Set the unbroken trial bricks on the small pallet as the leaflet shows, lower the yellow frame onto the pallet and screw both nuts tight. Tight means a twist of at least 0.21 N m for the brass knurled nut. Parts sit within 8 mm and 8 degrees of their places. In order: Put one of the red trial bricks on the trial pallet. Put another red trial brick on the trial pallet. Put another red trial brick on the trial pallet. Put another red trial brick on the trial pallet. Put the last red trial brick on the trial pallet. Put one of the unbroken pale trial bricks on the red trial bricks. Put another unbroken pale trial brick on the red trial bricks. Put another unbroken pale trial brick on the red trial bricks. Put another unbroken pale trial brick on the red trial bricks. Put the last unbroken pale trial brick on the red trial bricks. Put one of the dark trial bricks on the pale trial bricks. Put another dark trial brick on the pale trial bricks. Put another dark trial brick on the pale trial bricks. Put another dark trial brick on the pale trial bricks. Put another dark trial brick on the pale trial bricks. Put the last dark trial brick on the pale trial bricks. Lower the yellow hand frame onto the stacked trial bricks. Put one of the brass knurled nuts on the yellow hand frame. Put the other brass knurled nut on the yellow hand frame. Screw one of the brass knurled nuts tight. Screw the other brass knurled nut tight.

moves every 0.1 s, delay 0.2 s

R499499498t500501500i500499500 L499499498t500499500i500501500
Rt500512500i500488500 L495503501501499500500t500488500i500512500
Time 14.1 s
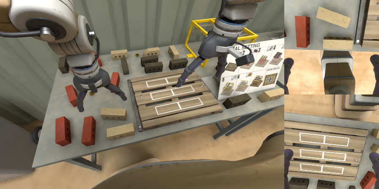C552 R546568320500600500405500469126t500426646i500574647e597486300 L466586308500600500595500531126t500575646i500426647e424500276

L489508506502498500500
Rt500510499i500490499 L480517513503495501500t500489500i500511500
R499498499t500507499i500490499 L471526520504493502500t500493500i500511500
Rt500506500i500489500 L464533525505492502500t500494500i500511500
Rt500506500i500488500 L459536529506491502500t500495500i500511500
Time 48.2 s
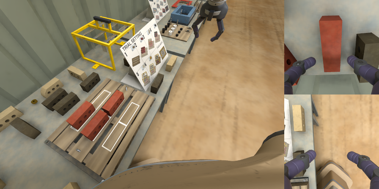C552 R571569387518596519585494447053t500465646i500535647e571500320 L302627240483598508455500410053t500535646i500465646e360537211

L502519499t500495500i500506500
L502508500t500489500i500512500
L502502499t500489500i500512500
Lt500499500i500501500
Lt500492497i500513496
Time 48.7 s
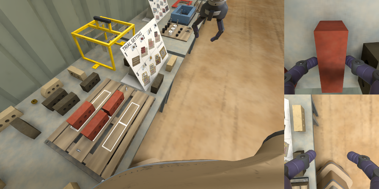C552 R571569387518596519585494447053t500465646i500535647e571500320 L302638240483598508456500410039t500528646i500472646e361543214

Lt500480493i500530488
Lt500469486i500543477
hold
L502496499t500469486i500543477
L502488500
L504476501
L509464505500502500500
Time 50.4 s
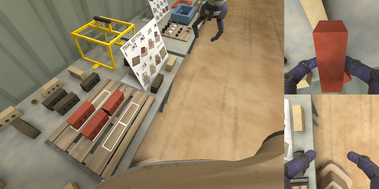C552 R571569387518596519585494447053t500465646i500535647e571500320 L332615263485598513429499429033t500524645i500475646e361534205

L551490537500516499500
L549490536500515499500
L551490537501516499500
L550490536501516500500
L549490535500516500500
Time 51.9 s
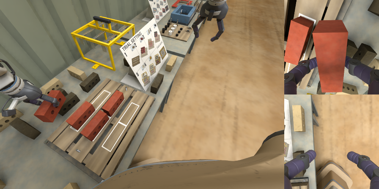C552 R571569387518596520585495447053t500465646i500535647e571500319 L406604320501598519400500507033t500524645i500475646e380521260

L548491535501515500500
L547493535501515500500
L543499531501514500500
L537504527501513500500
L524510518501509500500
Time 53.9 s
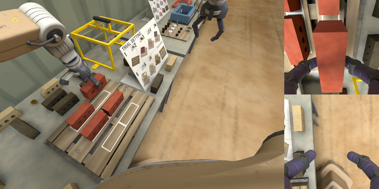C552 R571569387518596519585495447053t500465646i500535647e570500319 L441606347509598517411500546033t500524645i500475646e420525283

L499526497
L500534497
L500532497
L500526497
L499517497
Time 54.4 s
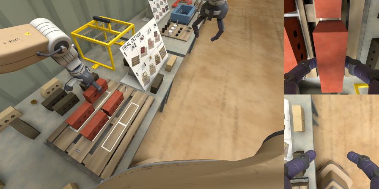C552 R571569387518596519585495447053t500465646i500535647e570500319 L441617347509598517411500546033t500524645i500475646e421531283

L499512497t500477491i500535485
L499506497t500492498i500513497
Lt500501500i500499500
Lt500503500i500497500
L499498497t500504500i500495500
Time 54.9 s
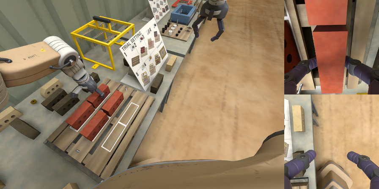C552 R571569387518596520585495447053t500465646i500535647e570500319 L441627347509598517411500546034t500525645i500474646e423538284

L499489497t500508500i500493500
L499478497
L495469494500499500500t500505501
L489466491500496500500
L477473485501491500500e471479491
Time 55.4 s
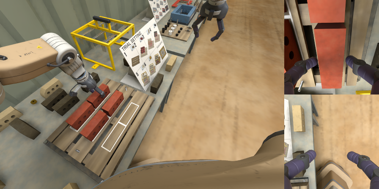C552 R571569387518596519585495447053t500465646i500535647e570500319 L441623347509598517411500546049t500533645i500467646e422536283

L466486480501487500500e461486488
L452496473501482499500
L444501470502479499500
L441504467502477499500
L440504467502476499500
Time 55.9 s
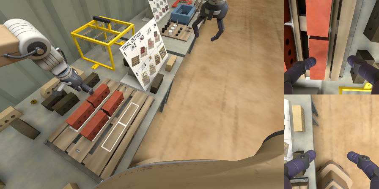C552 R571569387518596519585495447053t500465646i500535647e570500319 L427613340505598521404499529053t500535646i500466646e403527278

L440504467502476500500
L441504467502477500500e465502466
L441503468502477500500
L441503468502476500500
L440503468502476501500
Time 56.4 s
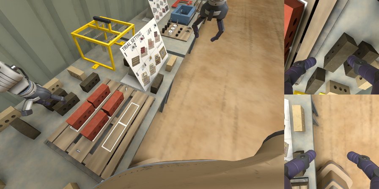C552 R571569387518596519585495447053t500465646i500535647e571500319 L397615325497597525401500488053t500535646i500466646e379529260

L441504468502477502500
L441504468502477502500
L441504468502476502500e488502474
L442503470502476502500
L441503469502476502500
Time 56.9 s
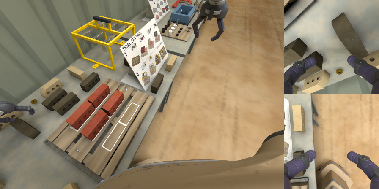C552 R571569387518596519585495447053t500465646i500535647e570500319 L366618309485596525414500449053t500535646i500466646e366532241

L443503469501477502500
L442503469501476502500
L441503469501476503500
L442503469501476503500
L444502470501477503500
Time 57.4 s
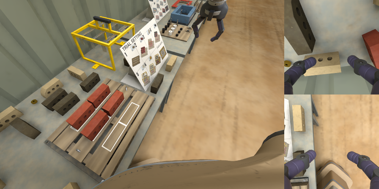C552 R571569387518596519585494447053t500465646i500535647e571500319 L336620294473594519442500418053t500535646i500466646e362534230

L448502473501479503500
L460501480501484503500
L474500486500489503500
L488499493500494502500
hold
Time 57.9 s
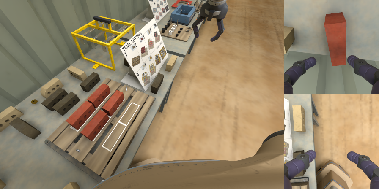C552 R571569387518596520585494447053t500465646i500535647e571500319 L308623279465593509476500403053t500535646i500466646e363537232

L501497500
hold
L502498499
hold
hold
hold
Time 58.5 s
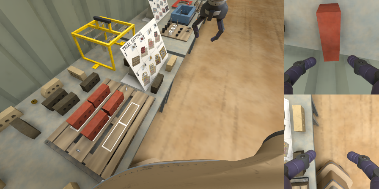C552 R571569387518596520585494447053t500465646i500535647e571500319 L304623278463593507482500402053t500535646i500466646e363538234

hold
L503498500
L504497501
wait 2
L503498499
hold
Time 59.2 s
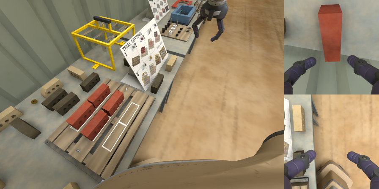C552 R571569387518596520585494447053t500465646i500535647e571500319 L305623278463593507482500402053t500535646i500466646e363538234

hold
L504504498500499500500
L506512497500497500500
L506523498
L504531498
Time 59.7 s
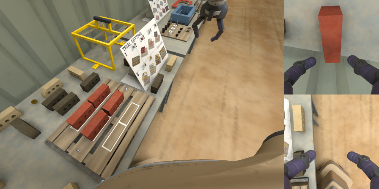C552 R571569387518596520585494447053t500465646i500535647e571500319 L306624278463593506483500402053t500535646i500466646e363539234

L503531498
L502521499t500497500i500502501
L502511499t500488500i500511501
L502503499t500488500i500512500
Lt500492500i500509500
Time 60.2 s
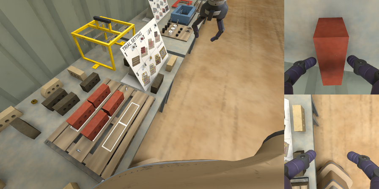C552 R571569387518596520585494447053t500465646i500535647e571500319 L307638278463593506484500401050t500534646i500467647e366547237

L502498499t500492497i500512496
Lt500480492i500529488
Lt500469485i500543476
hold
Lt500468485i500544476
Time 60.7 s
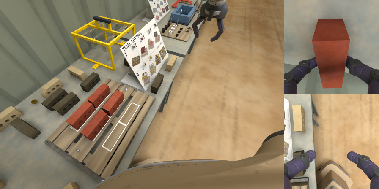C552 R571569387518596520585494447053t500465646i500535647e571500319 L306639277463593506484500401034t500525646i500475646e366548238

L503490499
L504480500e497486499
L510469501500502500500
L521461504500506500500
L536461507500510500500
L547468510500514500500
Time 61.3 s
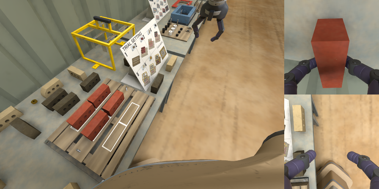C552 R571569387518596519585494447053t500465646i500535647e571500319 L308633278463593506483500401033t500524645i500475646e365543235

L555476513500516500500
L557483514500517500500
L558487515500518499500e499493501
L559488514500518499500e500493506
L559487514500518499500e501494511
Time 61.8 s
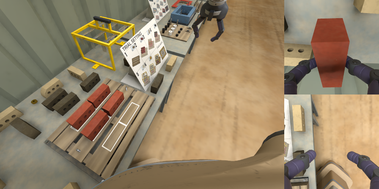C552 R571569387518596519585494447053t500465646i500535647e571500320 L331620284465592515461500408033t500524645i500475646e361535224

L559488514500518500500e503494516
L560488515500518500500e504496521
L559488515499518499500e506496526
L560488515499518499500e509493530
L559488515500518499500e512487533
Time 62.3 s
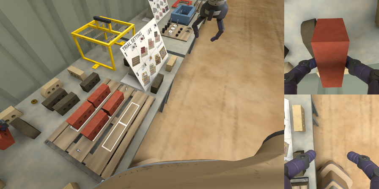C552 R571569387518596519585494447053t500465646i500535647e571500319 L360615292471592525434500425033t500524645i500475646e362532228

L559488514500518500500e514486534
L559487515500518500500e519481538
L559488514500518500500e522481538
L558488514500518499500e524482535
L559487514500518499500
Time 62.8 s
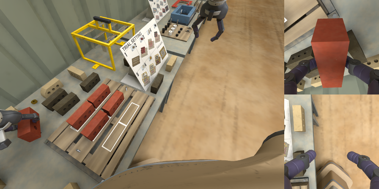C552 R571569387518596520585494447053t500465646i500535647e571500319 L389610300480593532414499449033t500524645i500475646e368526244

L558488514500518499500
L558488514500518500500
L557488513500518500500
L557488513500517499500
L558488514501518499500e536493525
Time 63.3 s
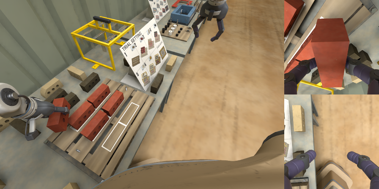C552 R571569387518596520585494447053t500465646i500535647e571500319 L419605308491593536402499479033t500524645i500475646e382519261

L557488514501518499500e536493522
L557487515501518500500e537494520
L556487514500518499500e535497517
L556488514500518499500e538498516
L556491514501518499500e539500514
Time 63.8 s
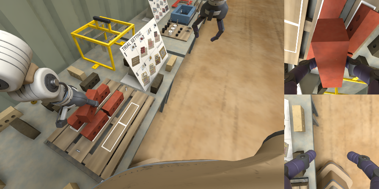C552 R571569387518596520585495447053t500465646i500535647e570500319 L448600316503593537400499510033t500524645i500475646e400515274

L556495514501518500500e540507514
L548503511501515500500
L538512508501512499500
L523519505501508499500
L509520502
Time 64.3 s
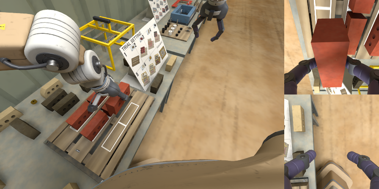C552 R571569387518596520585495447053t500465646i500535647e570500319 L477598323514593534408500539033t500524645i500475646e419517281

L502515499
hold
hold
hold
hold
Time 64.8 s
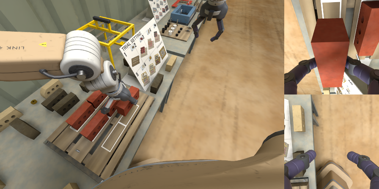C552 R571569387518596519585495447053t500465646i500535647e570500319 L484607325517593533411500546033t500524645i500475646e425523283

hold
L498498498
L496498498
hold
hold
hold
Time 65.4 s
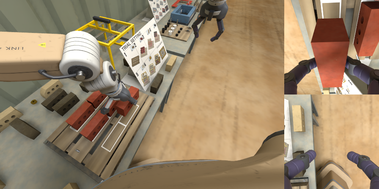C552 R571569387518596519585495447053t500465646i500535647e570500319 L483607325517593533411500546033t500524645i500475646e424523283

L499505498
L499514497
L499526497500501500500
L499533498
L498532498
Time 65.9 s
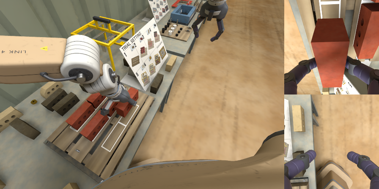C552 R571569387518596519585495447053t500465646i500535647e570500319 L483610325517593533411500546033t500524645i500475646e424525283

L499525498
L499517498
L500512498t500476490i500535484
L499506498t500491498i500513497
Lt500501500i500499500
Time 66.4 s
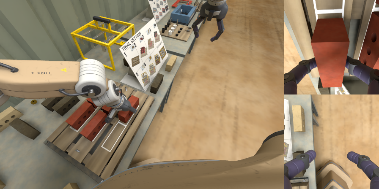C552 R571569387518596519585495447053t500465646i500535647e570500319 L482625325517593533411500546033t500524645i500475646e425536284

Lt500503500i500497500
L499497499t500505500i500496500e501497500
L499489499t500509500i500493500e501490501
L499479498t500507500i500493500
L495471497i500496500
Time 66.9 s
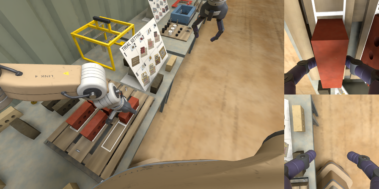C552 R571570387518596519585495447053t500465646i500535647e570500319 L482627325517593533411500546040t500528646i500471647e425537284

L490465499500499500500
L478473498500498500500
L466486498500497500500
L450496498500495500500
L440501498500494500500
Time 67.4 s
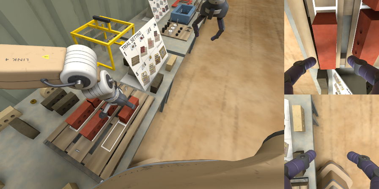C552 R571568387518596519585495447053t500465646i500535647e569499319 L478613325517593534411500545053t500535646i500466647e420527283

L434504497500494500500e451499481
L434504497500494500500
L436504497500494500500
L435505497499494500500
L436504498499494500500
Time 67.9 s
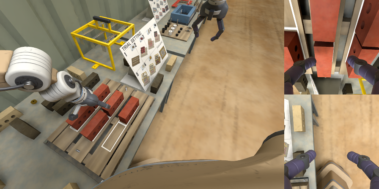C552 R571569387518596520585495447053t500465646i500535647e570500319 L449614324514592536407500536053t500535646i500466647e397526275

L434504498500494501500
L433504498500494501500e473502473
L435504498500494500500e477502474
L435504498500494500500e480503475
L435504497500493500500e483505477
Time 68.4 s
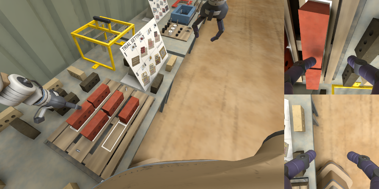C552 R571569387518596519585495447053t500465646i500535647e571500319 L416617324510593536404500527053t500535646i500466647e378529260

L436503498501493501500e487504481
L435504498500494501500e492505488
L435504498500494501500e494505492
L436504498500494500500
L437503498501494500500
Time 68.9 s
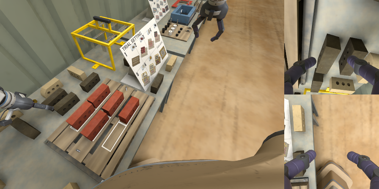C552 R571569387518596520585495447053t500465646i500535647e571500319 L382620323506593537401500516053t500535646i500466647e370530248

L442503498501494501500
L456501498500495501500
L472500498500497501500
L487499499
L496499499
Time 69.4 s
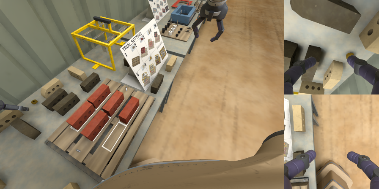C552 R571569387518596520585494447053t500465646i500535647e571500319 L352623323503593537400501506053t500535646i500466647e370535248

L501498499500499501500
hold
hold
hold
hold
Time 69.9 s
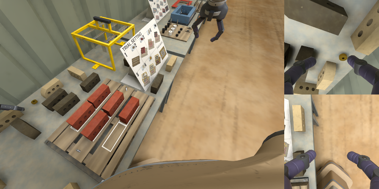C552 R571569387518596520585495447053t500465646i500535647e571500319 L348623323502593537400500505053t500535646i500466647e370535249

L502498499
L504498499
hold
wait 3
B500498504
B501494512
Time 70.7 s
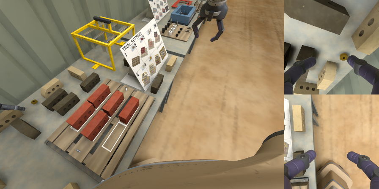C552 R571569387518596519585494447053t500465646i500535647e571500319 L349623323502593537400500505053t500535646i500466647e370535249

B502491520
B502487528
B502484537
B503480545
B504477552
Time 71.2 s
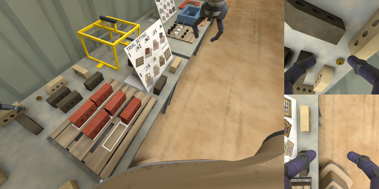C552 R571569387518596519585494447053t500465646i500535647e572500318 L349623323502593537400500505053t500535646i500466647e370535251

B505473559
B506471565
B506469571
B507466577
B507465578
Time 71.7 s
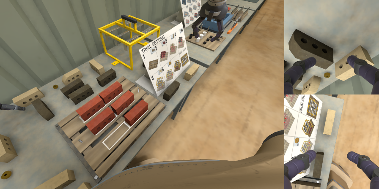C552 R571569387518596519585494447053t500465646i500535647e572500317 L349623323502593537400500505053t500535646i500466647e369535252

B507463583
B507462585
B508461588
B508461588
L501499499 B508461588
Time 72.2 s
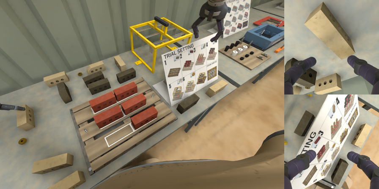C552 R571569387518596519585494447053t500465646i500535647e572500317 L349623323502593537400500505053t500535646i500466647e369535253

B508461588
B508462587
B508462586
B508464581
B507465578
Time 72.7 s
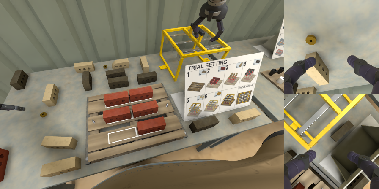C552 R571569387518596519585494447053t500465646i500535647e571500317 L349623323502593537400500505053t500535646i500466647e369535252

B506467574
B506469569
B505472563
B504476555
B504479548
